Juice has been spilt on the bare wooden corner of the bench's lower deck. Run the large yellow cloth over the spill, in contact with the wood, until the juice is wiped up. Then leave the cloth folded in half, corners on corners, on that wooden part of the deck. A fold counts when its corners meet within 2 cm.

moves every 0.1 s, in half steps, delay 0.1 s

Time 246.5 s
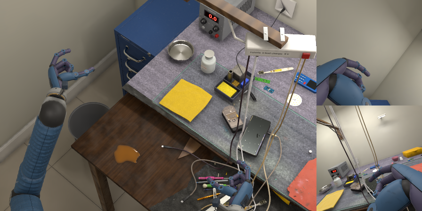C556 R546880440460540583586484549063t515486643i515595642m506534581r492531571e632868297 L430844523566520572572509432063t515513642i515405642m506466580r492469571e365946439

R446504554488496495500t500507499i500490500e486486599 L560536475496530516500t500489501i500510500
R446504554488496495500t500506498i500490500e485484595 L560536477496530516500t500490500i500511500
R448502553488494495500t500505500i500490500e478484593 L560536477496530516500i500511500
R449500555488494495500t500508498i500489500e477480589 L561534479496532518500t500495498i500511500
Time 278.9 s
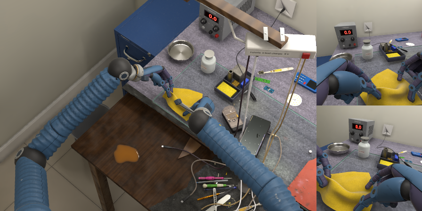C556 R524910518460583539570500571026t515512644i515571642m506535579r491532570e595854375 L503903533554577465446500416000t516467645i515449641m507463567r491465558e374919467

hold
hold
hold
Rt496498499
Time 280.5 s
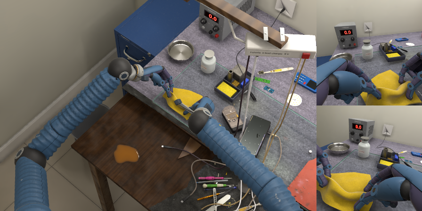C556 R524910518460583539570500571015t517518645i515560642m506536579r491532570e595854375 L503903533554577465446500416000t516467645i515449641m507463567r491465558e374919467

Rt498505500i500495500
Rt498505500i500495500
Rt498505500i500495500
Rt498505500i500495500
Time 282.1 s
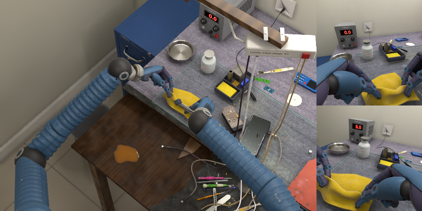C556 R524910518460583539570500571000t518525645i519543643m507536577r491532567e595854375 L504903533554577465446500416000t516467645i515449641m507463567r491465558e374919467

Rm500500496r500501496
hold
Rm500500496r500501497
Rr500501497
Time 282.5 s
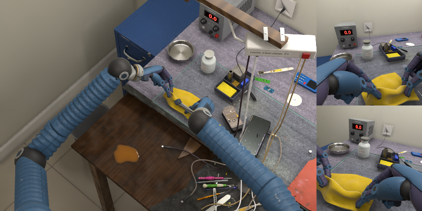C556 R524910518460583539570500571000t516525645i516543643m506536576r491533562e595854375 L503903533554577465446500416000t516467645i515449641m507463567r491465558e374919467

Rm500500496r500501497
Rm501500496r500501497
Rr500501498
Rm500500496r500502498
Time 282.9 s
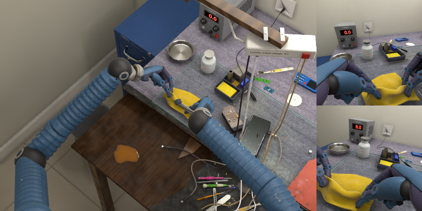C556 R524910518460583539570500571000t516525645i516543643m507536574r491534558e595854375 L503903533554577465446500416000t516467645i515449641m507463567r491465558e374919467

Rm500500496
hold
Rm500500496
hold
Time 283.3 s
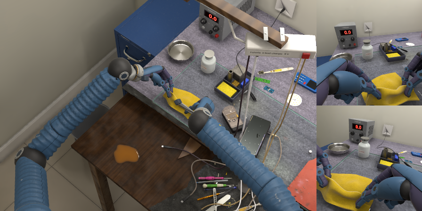C556 R524910518460583539570500571000t516525645i516543643m506537572r491536557e595854375 L503903533554577465446500416000t516467645i515449641m507463567r491465558e374919467

hold
Rm501501496
hold
hold
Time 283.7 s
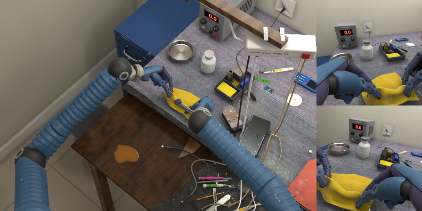C556 R524910518460583539570500571001t516525645i516543643m507538569r491536557e595854375 L503903533554577465446500416000t516467645i515449641m507463567r491465558e374919467

R500484492m500500497 L496492495
R501470487e499484502 L494486493
R500454484e503474497 L493478489
R499448482e503474497 L493474489
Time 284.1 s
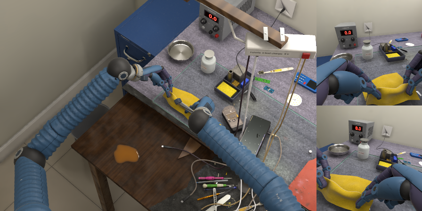C556 R524905516460583539570500571001t516525645i515543643m506538569r491536557e596850374 L503901532554577466446500416000t516467645i515449641m507463567r491465558e373919467

R497452482 L493478489
R498460486 L494482493
R498476492m500499497 L496490495
R499488496
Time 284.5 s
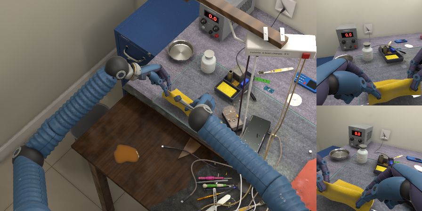C556 R524898514460583539570500571000t516525645i515543643m506538569r491536557e597846373 L501898531554577466446500416000t516467645i515449641m507463567r491465558e372917467

hold
hold
hold
hold
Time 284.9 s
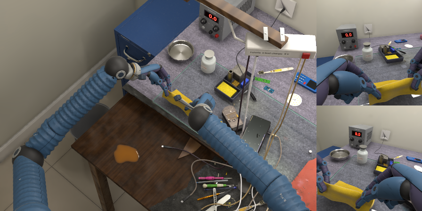C556 R524898514460583539570500571000t516525645i515543643m506537568r491536557e597846373 L501898531554577465446500416000t516467645i515449641m507463567r491465558e372918467

hold
hold
hold
hold
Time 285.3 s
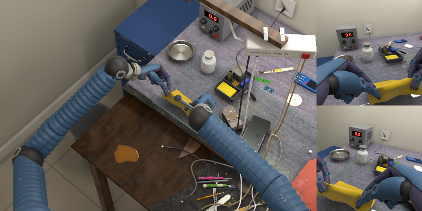C556 R524898514460583539570500571000t516525645i515543643m506537568r491536557e597846373 L501898531554577465446500416000t516467645i515449641m507463567r491465558e372918467

hold
hold
hold
hold
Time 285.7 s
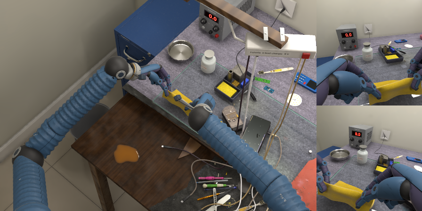C556 R524898514460583539570500571000t516525645i515543643m506537568r491536557e597846373 L501898531554577465446500416000t516467645i515449641m507463567r491465558e372918467

hold
hold
hold
hold
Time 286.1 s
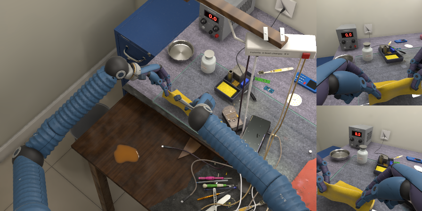C556 R524898514460583539570500571000t516525645i515543643m506537568r491536557e597846373 L501898531554577465446500416000t516467645i515449641m507463567r491465558e372918467

hold
hold
hold
hold
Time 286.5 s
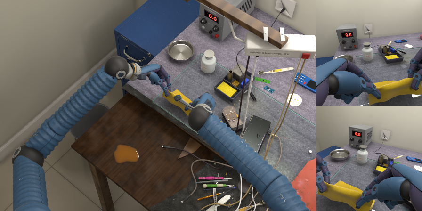C556 R524898514460583539570500571000t516525645i515543643m506537568r491536557e597846373 L501898531554577465446500416000t516467645i515449641m507463567r491465558e372918467

hold
hold
hold
hold
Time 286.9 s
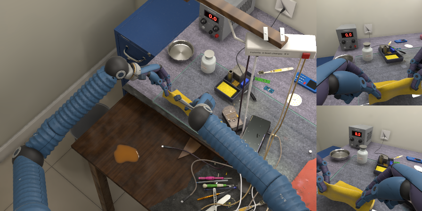C556 R524898514460583539570500571000t516525645i515543643m506537568r491536557e597846373 L501898531554577465446500416000t516467645i515449641m507463567r491465558e372918467

Li503516493
hold
hold
hold
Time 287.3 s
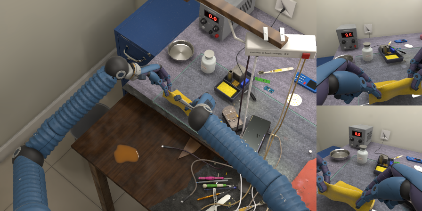C556 R524898514460583539570500571000t516525645i515543643m506537568r491536557e597846373 L501898531554577465446500416000t517467645i516449641m507463567r491465558e372918467

hold
hold
hold
hold
